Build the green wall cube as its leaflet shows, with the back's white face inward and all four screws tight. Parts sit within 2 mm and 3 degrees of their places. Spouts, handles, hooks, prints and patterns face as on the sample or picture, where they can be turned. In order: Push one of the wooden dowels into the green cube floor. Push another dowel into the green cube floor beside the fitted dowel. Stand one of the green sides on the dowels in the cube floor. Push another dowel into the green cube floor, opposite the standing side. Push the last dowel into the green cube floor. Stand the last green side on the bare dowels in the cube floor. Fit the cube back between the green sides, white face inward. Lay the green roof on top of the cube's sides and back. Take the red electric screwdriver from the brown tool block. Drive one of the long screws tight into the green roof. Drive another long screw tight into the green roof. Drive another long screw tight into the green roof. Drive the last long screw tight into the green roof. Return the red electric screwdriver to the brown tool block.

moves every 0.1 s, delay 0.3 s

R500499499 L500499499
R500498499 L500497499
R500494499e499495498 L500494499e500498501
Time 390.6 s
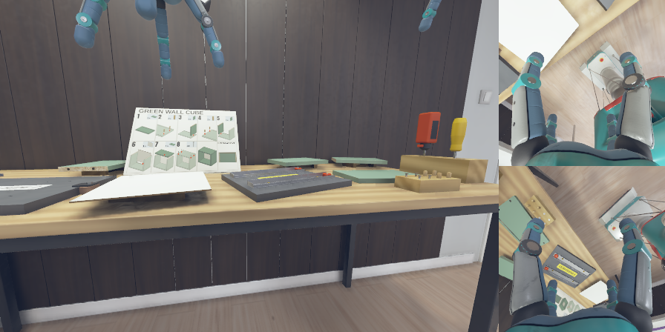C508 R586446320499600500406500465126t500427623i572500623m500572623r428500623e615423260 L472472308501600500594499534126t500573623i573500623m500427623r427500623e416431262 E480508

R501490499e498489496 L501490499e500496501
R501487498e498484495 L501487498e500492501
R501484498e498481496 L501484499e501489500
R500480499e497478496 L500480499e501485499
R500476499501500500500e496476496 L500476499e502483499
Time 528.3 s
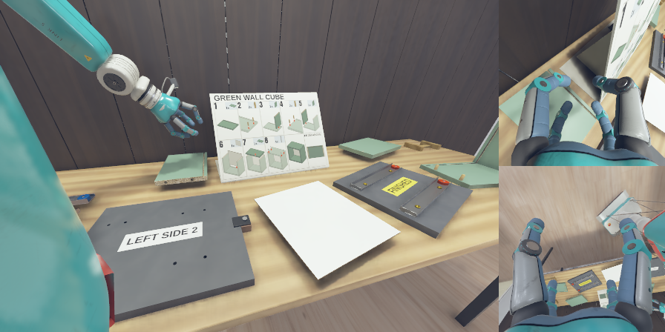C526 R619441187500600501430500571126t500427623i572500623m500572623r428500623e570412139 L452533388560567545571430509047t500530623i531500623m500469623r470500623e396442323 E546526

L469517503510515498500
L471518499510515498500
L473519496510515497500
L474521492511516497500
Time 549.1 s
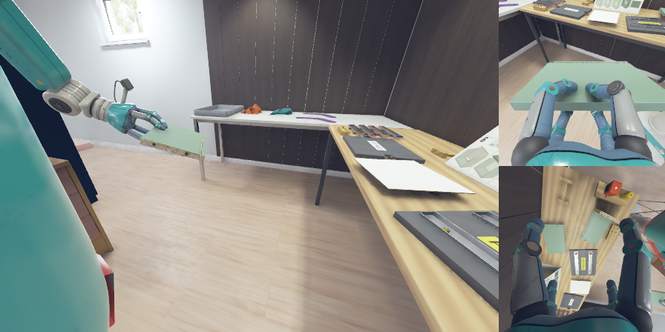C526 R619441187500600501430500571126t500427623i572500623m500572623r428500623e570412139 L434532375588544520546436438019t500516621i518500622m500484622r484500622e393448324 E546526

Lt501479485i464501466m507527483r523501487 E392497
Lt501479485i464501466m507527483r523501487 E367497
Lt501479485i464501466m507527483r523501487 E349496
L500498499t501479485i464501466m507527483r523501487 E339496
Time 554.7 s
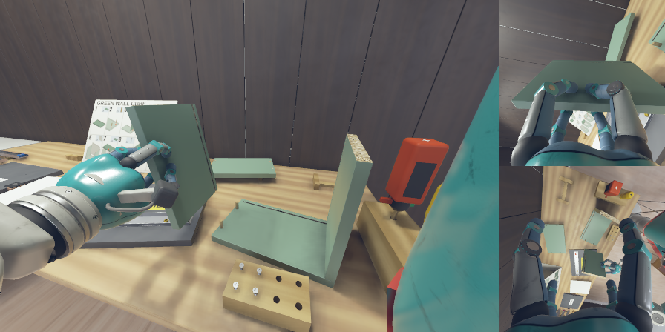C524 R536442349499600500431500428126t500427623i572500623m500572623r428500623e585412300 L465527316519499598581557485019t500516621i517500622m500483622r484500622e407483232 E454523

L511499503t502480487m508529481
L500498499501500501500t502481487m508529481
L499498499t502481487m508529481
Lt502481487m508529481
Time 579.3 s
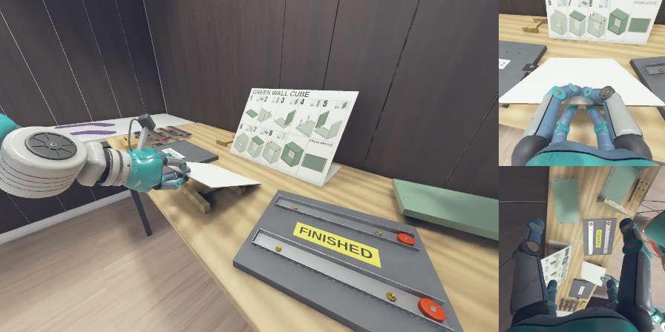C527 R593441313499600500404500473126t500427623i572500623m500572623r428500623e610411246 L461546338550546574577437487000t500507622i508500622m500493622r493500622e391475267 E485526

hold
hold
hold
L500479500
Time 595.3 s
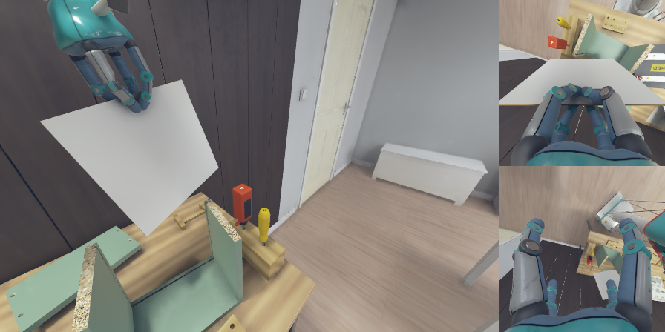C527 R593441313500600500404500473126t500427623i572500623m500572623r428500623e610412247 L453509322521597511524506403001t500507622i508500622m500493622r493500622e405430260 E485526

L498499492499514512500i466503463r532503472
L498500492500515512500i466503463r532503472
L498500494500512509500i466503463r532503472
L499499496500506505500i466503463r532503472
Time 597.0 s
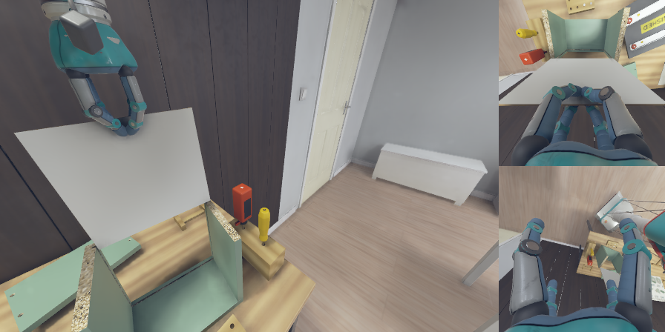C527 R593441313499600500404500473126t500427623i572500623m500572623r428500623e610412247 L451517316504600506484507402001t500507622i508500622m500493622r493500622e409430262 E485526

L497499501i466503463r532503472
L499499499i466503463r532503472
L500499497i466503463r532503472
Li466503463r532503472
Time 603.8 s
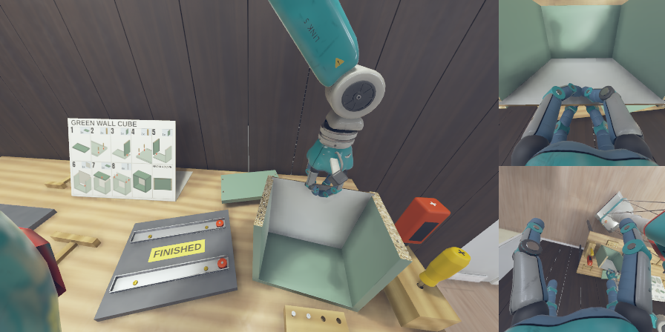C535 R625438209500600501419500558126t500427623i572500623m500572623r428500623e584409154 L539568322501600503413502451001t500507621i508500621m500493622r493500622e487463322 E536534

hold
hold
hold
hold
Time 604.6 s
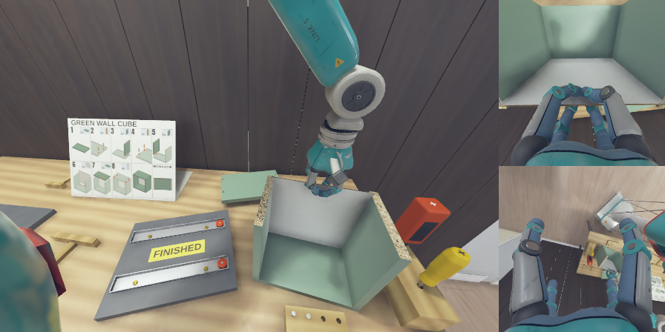C535 R625438209500600501419500558126t500427623i572500623m500572623r428500623e584409154 L539568322501600503413502451001t500507621i508500621m500493622r493500622e487463322 E536534

Lt500503499i503500500m500498500r496500500
Lt500504500i504500501m500497500r496500501
Lt500504500i504500500m500496499r496500500
Lt500513502i513500501m500487500r487500501
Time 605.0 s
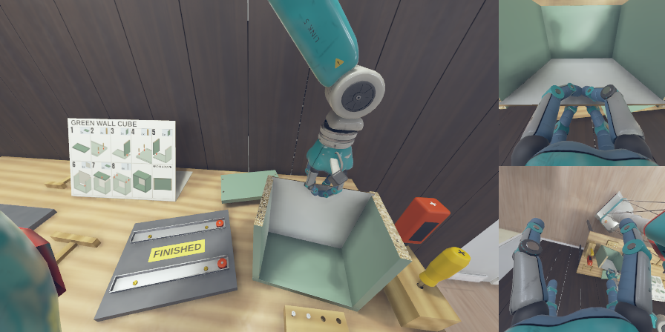C535 R625438209500600501419500558126t500427623i572500623m500572623r428500623e584409154 L539568322501600503413502451005t500509621i509500621m500491623r491500622e487463322 E536534

L500499499t500519501i519500501m500479500r481500500
Lt500515501i516500501m500483501
Lr490500500
hold
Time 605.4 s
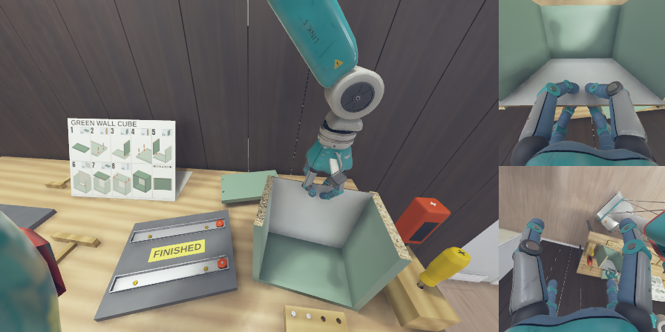C535 R625438209500600501419500558126t500427623i572500623m500572623r428500623e584409154 L539568322501600503413502451022t500519622i517500622m500483622r483500623e487463322 E536534

hold
L499497499
L499488499
L499478499
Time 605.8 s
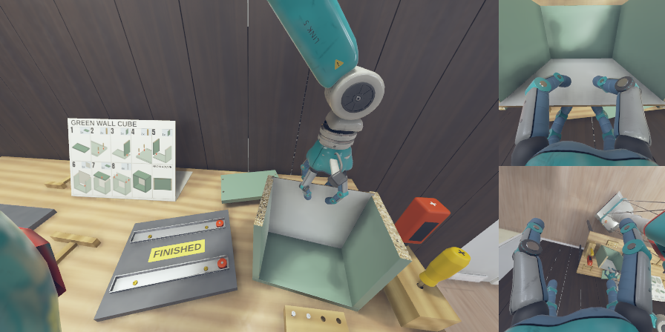C535 R625438209500600501419500558126t500427623i572500623m500572623r428500623e584409154 L539568322501600503413502451047t500530623i530500623m500470623r470500623e487463322 E536534

L498472499
L496471499499499500500
L494476500497494497500
L491484501495488493500
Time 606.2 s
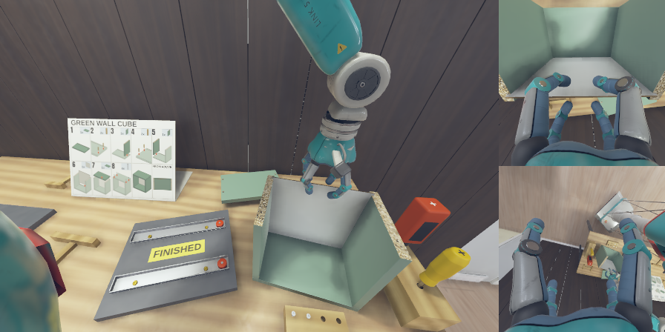C535 R625438209500600501419500558126t500427623i572500623m500572623r428500623e584409154 L539562321501600503413503451047t500530623i530500623m500470623r470500623e486459322 E536534

L488488501494485492500
L486489502494484492500
L484492502493485491500e476489510
L482495504493485491500
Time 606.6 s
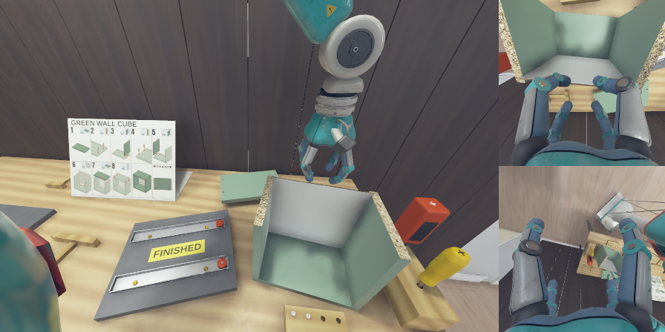C535 R625438209500600501419500558126t500427623i572500623m500572623r428500623e584409154 L536554322508600498420505441047t500530623i530500623m500470623r470500623e480452325 E536534

L481496505494485491500
L479498506494485492500
L478501507494485492500
L477503507494485492500
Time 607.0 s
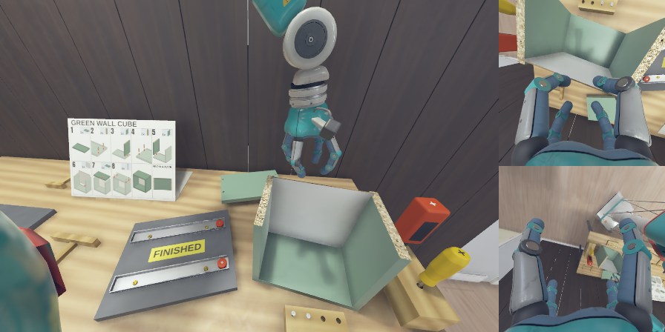C535 R625438209500600501419500558126t500427623i572500623m500572623r428500623e584409154 L530551323521597492436508424047t500530623i530500623m500470623r470500623e469447330 E536534

L476504508493485492500
L476506509493485491500
L475508510494485491500
L474509510494485492500
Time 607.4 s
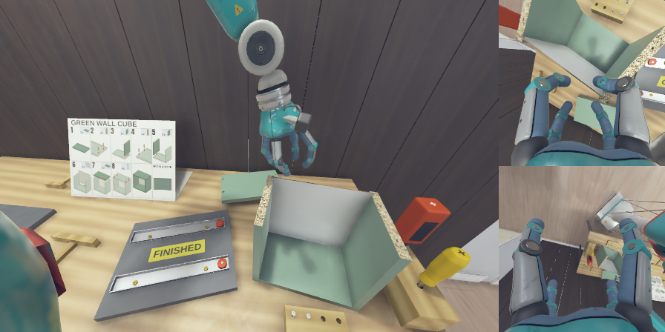C535 R625438209500600501419500558126t500427623i572500623m500572623r428500623e584409154 L521551326535593489456507411047t500530623i530500623m500470623r470500623e458445333 E536534

L474510510494485492500
L473512511494485492500
L473514511493484491500e461523507
L474515511493485491500e449533506
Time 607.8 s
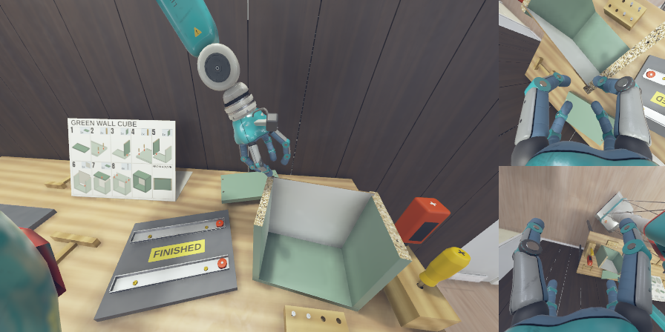C535 R625438209500600501419500558126t500427623i572500623m500572623r428500623e584409154 L510555331549587490478501403047t500530623i530500623m500470623r470500623e447446336 E536534

L474516511494485492500e445537502
L473517512494485492500e445539496
L474518512494485492500e447541491
Re500501500 L474519513494484492500e454538487
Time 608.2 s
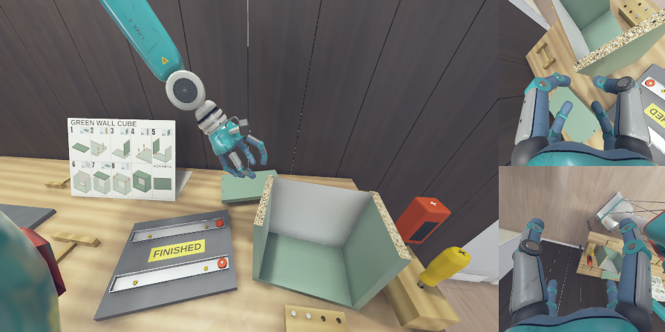C535 R625438209500600501419500558126t500427623i572500623m500572623r428500623e584409154 L500561336562579494500493400047t500530623i530500623m500470623r470500623e431456338 E536534

L475519513494484491500e470528489
L476519513494485491500e483523492
L477520512494485491500
L478521512494485492500
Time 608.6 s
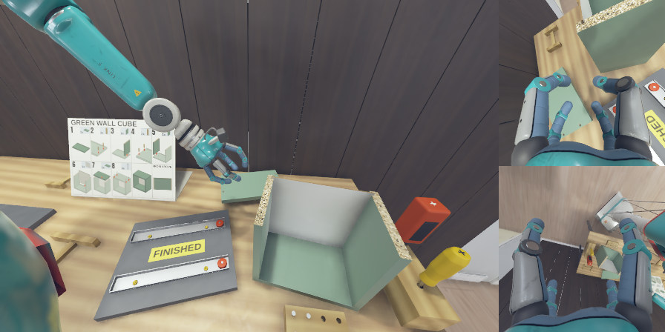C535 R625438209500600501419500558126t500427623i572500623m500572623r428500623e584409154 L489569342571571503522483404047t500530623i530500623m500470623r470500623e409472335 E536534

L480522512494485492500
L481521512494485491500
L483521512494485491500
L484521512494484492500
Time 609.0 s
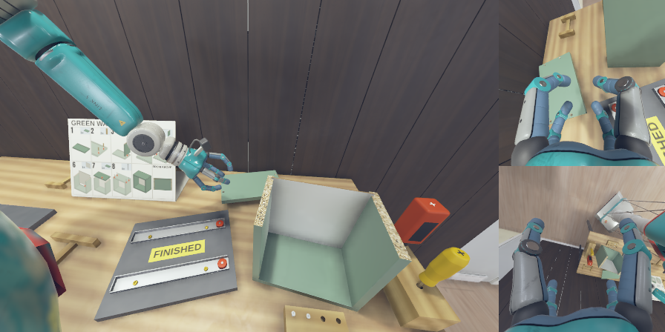C535 R625438209500600501419500558126t500427623i572500623m500572623r428500623e584409154 L481577347577563512537472412047t500530623i530500623m500470623r470500623e404481332 E536534

L485522511494484492500
L487522511494485492500
L490521510494485492500
L492520509494484492500
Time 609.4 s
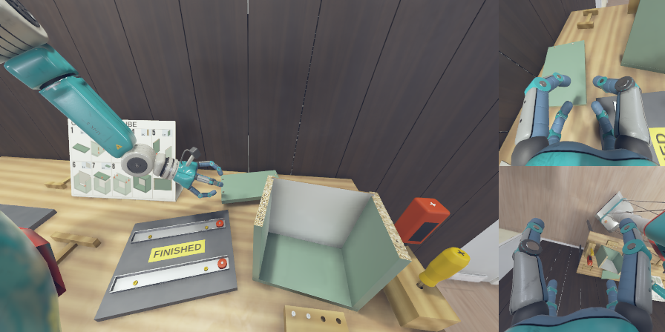C535 R625438209500600501419500558126t500427623i572500623m500572623r428500623e584409154 L472588354580554526553456427047t500530623i530500623m500470623r470500623e403491330 E536534

R500499499 L493520509494484491500
L494519509494485492500
L496512505496491495500
L499504502
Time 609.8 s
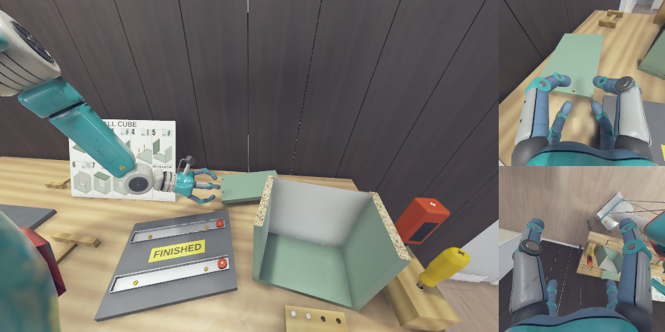C535 R625438209500600501419500558126t500427623i572500623m500572623r428500623e584409154 L468598358579547540561443445047t500530623i530500623m500470623r470500623e404502327 E536534

L500499501500499500500
hold
hold
L503509500
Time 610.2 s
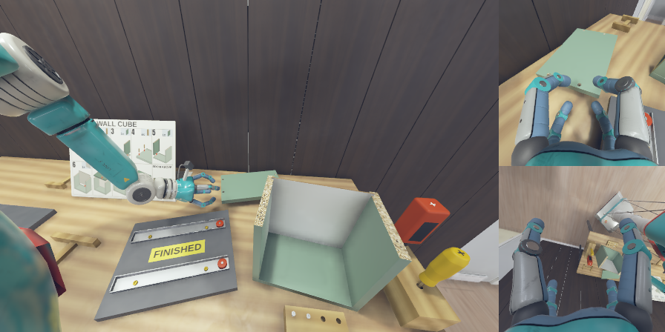C535 R625438209500600501419500558126t500427623i572500623m500572623r428500623e584409154 L467602361577544546563436455047t500530623i530500623m500470623r470500623e406510324 E536534

L507519501
L511522502
L512518504
L514510506
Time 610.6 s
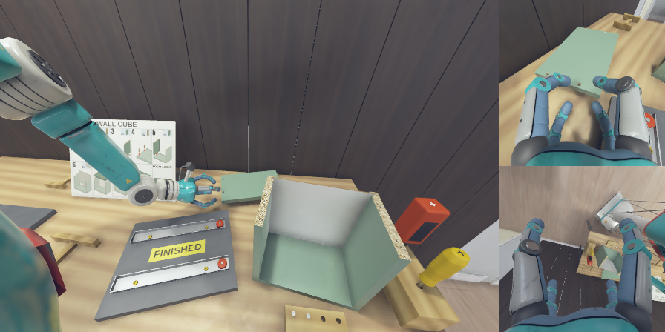C535 R625438209500600501419500558126t500427623i572500623m500572623r428500623e584409154 L468605361577544546563436456047t500530623i530500623m500470623r470500623e407511324 E536534

L515505507
L517502508e517506502
L516499510
L510498506
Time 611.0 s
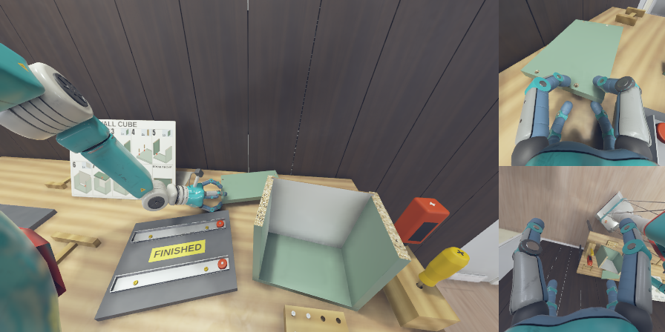C535 R625438209500600501419500558126t500427623i572500623m500572623r428500623e584409154 L473611363577544546563436456047t500530623i530500623m500470623r471500623e414519322 E536534

hold
hold
L499499500
hold
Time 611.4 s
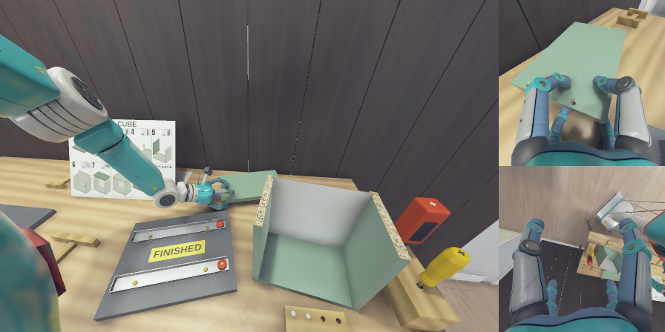C535 R625438209500600501419500558126t500427623i572500623m500572623r428500623e584409154 L478612366577544546563436456047t500530623i530500623m500470623r470500623e420520322 E536534

Lt500497500i497500500m500504500r504500500
Li496500500r505500500
Lt500496500i496500500m500504500
Lt500497500i496500500m500504500r505500500
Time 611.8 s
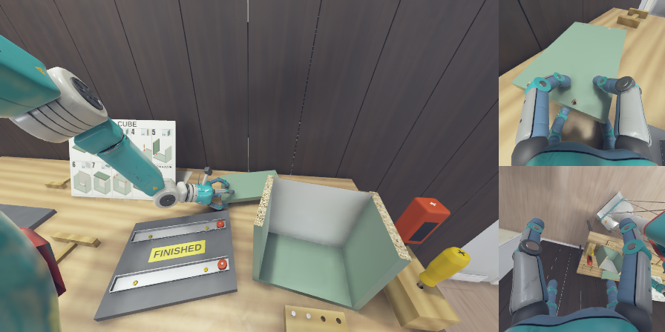C535 R625438209500600501419500558126t500427623i572500623m500572623r428500623e584409154 L478612366577544547563437456047t500530623i530500623m500470623r470500623e420520322 E536534

Lt500497500i496500500m500504500r505500500
Lt500497500i496500500m500504500r505500500
Lt500497501i496500500m500505500r499500500
Lt500497501i496500500m500505500r499500500
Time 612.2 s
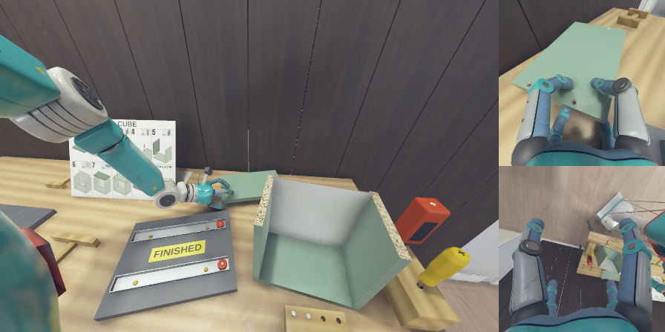C535 R625438209500600501419500558126t500427623i572500623m500572623r428500623e584409154 L478612366577544547563436456038t500526622i526500623m500474623r475500623e420520322 E536534

Lt500496500i496500500m500500499
Lt500495500i496500501m500499500
Lt500495500i501500500
Lt500496498i492500497m500510497r509500497
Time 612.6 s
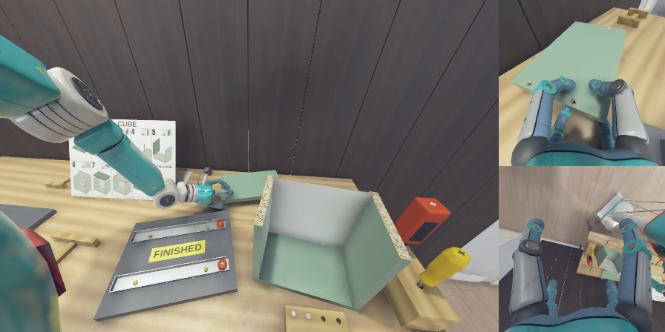C535 R625438209500600501419500558126t500427623i572500623m500572623r428500623e584409154 L478612366577544547563437456031t500522623i522500623m500478624r476500623e420520322 E536534

Lt500487493i478500488m500525488r523500489
Lt500478486i468500478m500535477r534500479
Lt500477484i465500474m500536474r535500476
Lt500477485i466500475r533500478
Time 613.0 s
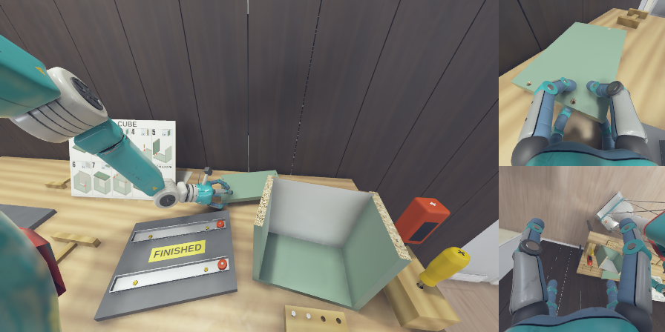C535 R625438209500600501419500558126t500427623i572500623m500572623r428500623e584409154 L478612366577544547563436456029t500519623i520500623m500477623r476500623e420520322 E536534

hold
Lt500478486
Lr533499478
L499498499
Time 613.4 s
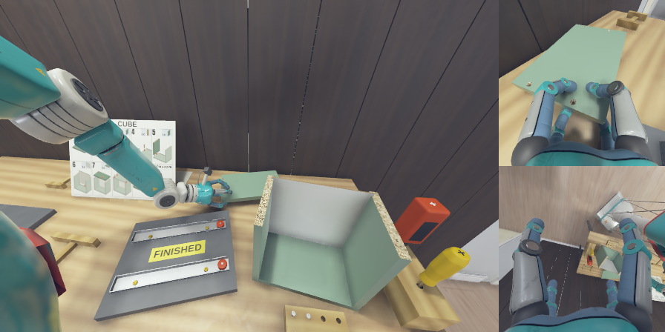C535 R625438209500600501419500558126t500427623i572500623m500572623r428500623e584409154 L479611366577542547562436455025t500517622i519500622m500479623r479500622e420521322 E536534

L500491500
L501484501
L502480502
L503479502t500480488i468499478m500535476r533499478
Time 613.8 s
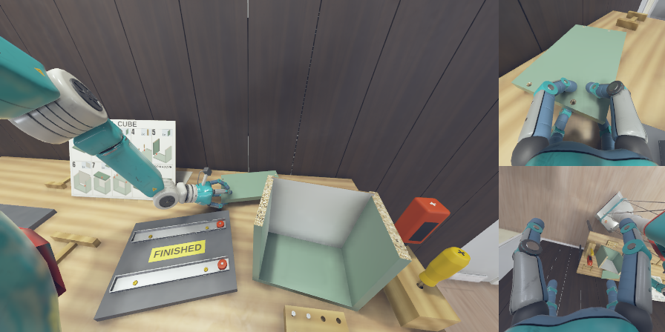C535 R625438209500600501419500558126t500427623i572500623m500572623r428500623e584409154 L478611366577542547562436455025t500517622i519500622m500479623r479500622e420521321 E536534

L504477503i470499479m500535475r533499477
L505476504t500482489i471499480r533499477
L507473505t500483489i472499480r532498477
L509471505i473498480m500535474r532498478
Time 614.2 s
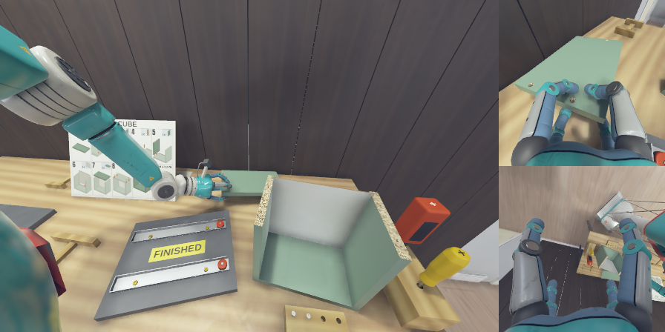C535 R625438209500600501419500558126t500427623i572500623m500572623r428500623e584409154 L479603367577543547563436455022t500514620i515500621m500479623r480500622e416514325 E536534

L507466504i473498481m500536474r531498479
L504463502i473498481m500534476r530498480
L502458501t500482488i473498480r530498480e488469507
L501459500i472498479m500534475r530497480
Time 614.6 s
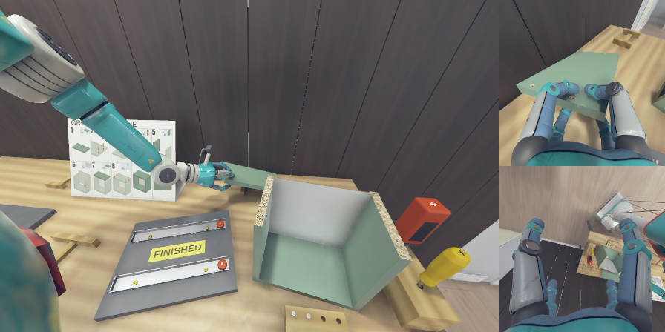C535 R625438209500600501419500558126t500427623i572500623m500572623r428500623e584409153 L483592369577544547563437456020t500514621i514500621m500480622r482500621e412505328 E536534

L500474500i472498479m500533476r530497480
Li472497479r530497480
Li472497479r530497480
Li472497479r530497480
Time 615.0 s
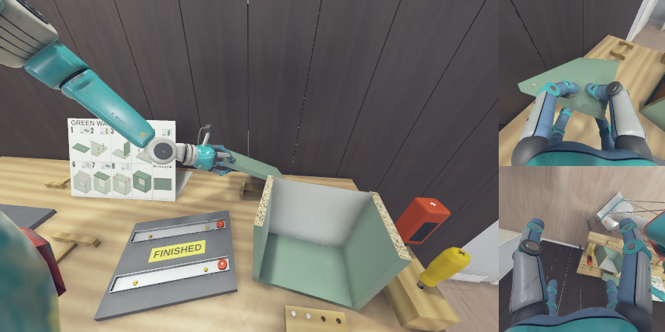C535 R625438209500600501419500558126t500427623i572500623m500572623r428500623e584409154 L483576369576545546564437456021t500515621i515500621m500481622r482500621e406492331 E536534

L499498499501500498500i472497479r530497480
Li472497479r530497480
L500497499i472497479r530497480
Li472497479r530497480
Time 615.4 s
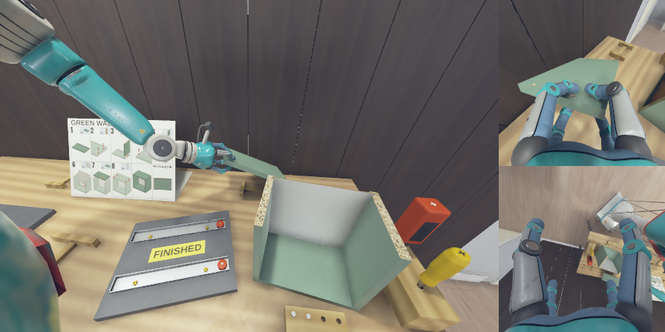C535 R625438209500600501419500558126t500427623i572500623m500572623r428500623e584409153 L483576369577545546564437456021t500515621i515500621m500481622r482500621e405490331 E536534

Li472497479r530497480
Li472497479r530497480
Li472497479r530497480
Li472497480r530496481
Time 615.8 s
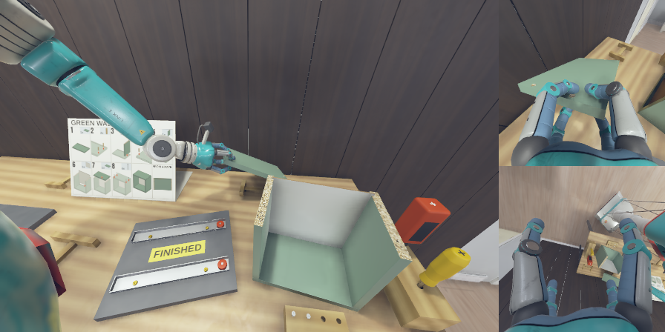C535 R625438209500600501419500558126t500427623i572500623m500572623r428500623e584409153 L483576369577544546563437455021t500515621i515500621m500481622r482500621e405491331 E536534

Li472497480r530496481
R499499500501500501500t500504500i496500500m500496500r504500500 L501496498500498498500i472497480r530496481
R497498503506501505500t500512500i488500500m500488500r512500500e509507496 L507489493498493496500i472497480r530496481
R496497506510502509500t500512500 L513481487495487494500i472496480r530496481
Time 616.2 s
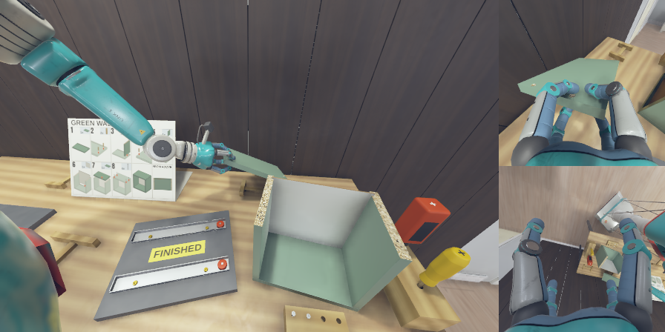C535 R625438209500600501419500558126t500427623i572500623m500572623r428500623e584409153 L483576369577544546563437455021t500515621i515500621m500481622r482500621e405491331 E536534

R498498503508502507500t500510499i490500499m500490499r510500499 L517477483493484493500i472496480r530496481
R499499501505501504500t500506500i490500500m500490500r510500500 L517477483492483493500i472496480r530496481
R496499504507502505500t500505500i489500500m500489500r511500500 L516478484493484493500i472496480r529496481
R494499508511503509500t500505500i488500500m500488500r512500500 L516478484493484493500i472496480r529496481
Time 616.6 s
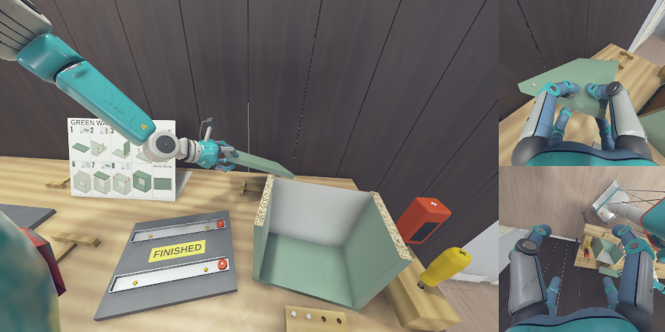C535 R624438211492599510420488559108t500439623i561500624m500561624r439500624e587411152 L487571366572543554565431468021t500515621i515500621m500481622r482500621e405489331 E536534

R493503511513503512500t500506500i489500500m500489500r511500500 L517477483493484493500i472496480r529496481e515498506
R492508514514504513500t500507500i488500500m500488500r512500500 L518476483493483493500i472496480r529496481e518498507
R489512516513505513500t500508500i488500500m500488500r512500500 L518477484493483493500i472496480r529496481e518504505
R488514517513505513500t500509500i488500500m500488500r512500500 L517477485493483493500i472496480r529496481e518504505
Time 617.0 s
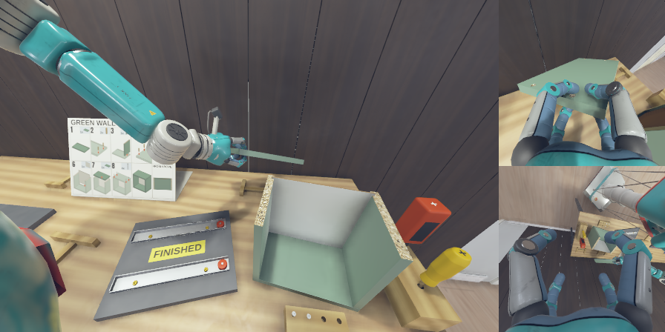C535 R622438214482596522424472559088t500446623i548500623m500548623r452500623e589413150 L494562360562545565564423493021t500515621i515500621m500481622r482500621e408488333 E536534

R486518519513505513500t500508500i495500500m500495500r505500500 L516477484493484493500i472496480r529496481e521506504
R485522520513505513500t500511500i495500500m500495500r505500500 L517476484493484493500i472496480r529496481
R484524521512506514500t500503499i497500499m500497499r503500499 L517477484493484493500i472496479r529496480
R483526523512506514500t500512497i479500493m500479493r521500493 L517477485494483493500t500482488i473496479r529496480
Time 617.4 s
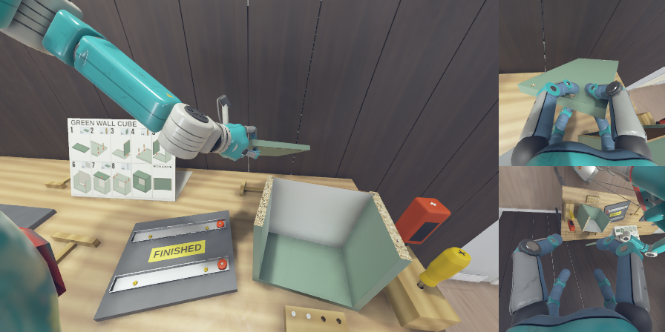C535 R617443222467585542436447556065t500456623i535500623m500535623r465500623e595420144 L501553353548549573555419518021t500515621i515500621m500481622r482500621e417488335 E536534

R481528524512506514500t500503500i499500500m500499500r501500500 L516477485494483493500i473496479m499533475r530495480
R480530525511506514500t500504501 L516476484493484493500i473496480m499534475r530495480
R478532525511507514500 L517476484493484493500i473496480m499534475r530495480
R477534526511507514500 L517476484494483494500i473496480m499534475r530495480
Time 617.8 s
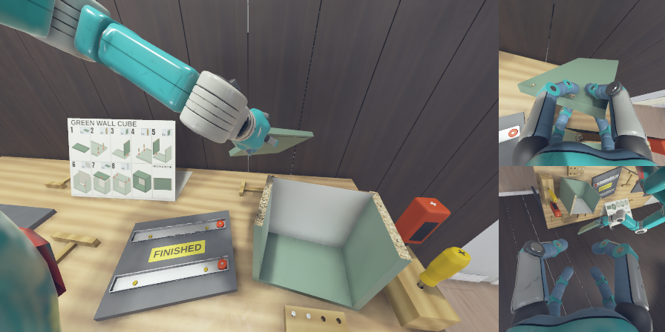C535 R610453231456570557451428550050t500464622i528500622m500528622r472500622e602432138 L507545348536553577543417537021t500515621i515500621m500481622r482500621e427490337 E536534

R478535526510507514500 L517477485494483494500i473495480m499534475r530495480
R478536527509508515500 L517477485493484494500i473495480m499534475r530495480
R476537528509508515500 L517476485493484494500i473495480m499534475r530495480e535494496
R474537527509508515500 L516476485494483493500i473495480m499534475r530495480e536483497
